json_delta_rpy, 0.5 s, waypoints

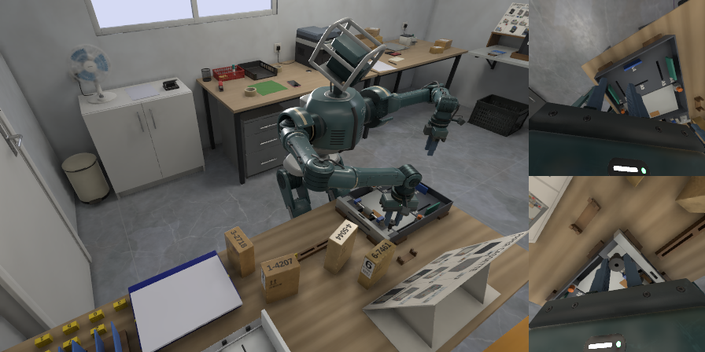R 455 -56 890, 0 -1 -100, -50 -86 1, 25. L 297 314 991, 0 1 -100, 76 -65 0, 35. Base. Camera 879 -807 1673, -70 38 -61, 49 87 -2

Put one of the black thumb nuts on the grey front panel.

{"right": {"position": {"x": -0.3, "y": 1.1, "z": -2.9}, "rotation": {"roll": 0.1, "pitch": 0.0, "yaw": 0.8}, "grip": 0.00}, "left": {"position": {"x": 0.1, "y": 0.0, "z": -0.1}}, "base": {"forward": -0.1, "left": -0.1, "turn_left": 0.0}}
